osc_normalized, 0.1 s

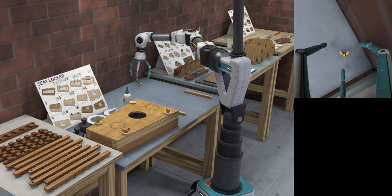R 227 -829 57, 4 -7 -100, -55 -83 3, 127, tips 0 -69 200, 61 35 200, -61 35 200. Base. Camera 1268 1605 971, -38 -84 -37, -91 41 1

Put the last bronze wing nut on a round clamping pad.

[0.007, 0.001, -0.012, 0.000, 0.000, 0.000, -0.24, 0.000, 0.024, 0.000, -0.017, -0.010, 0.000, 0.018, -0.010, 0.000, 0.000, 0.000, 0.000]
